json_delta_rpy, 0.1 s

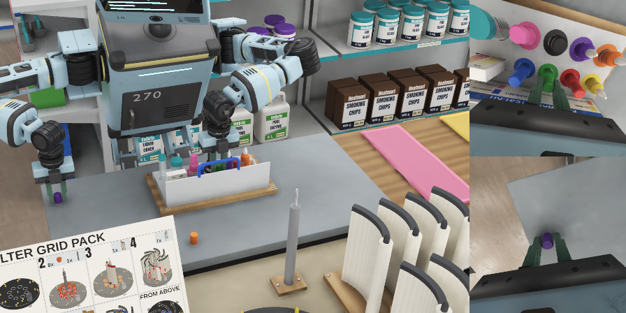R 360 -386 18, 0 -1 -100, -1 100 -1, 26. L 456 77 85, 0 0 -100, 0 100 0, 20. Base. Camera 1914 -424 1142, -78 30 -55, 34 94 2

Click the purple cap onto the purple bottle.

{"right": {"position": {"x": 0.4, "y": -0.1, "z": -0.7}, "grip": 0.20}, "left": {"position": {"x": -0.3, "y": -0.1, "z": 3.4}, "grip": 0.12}}
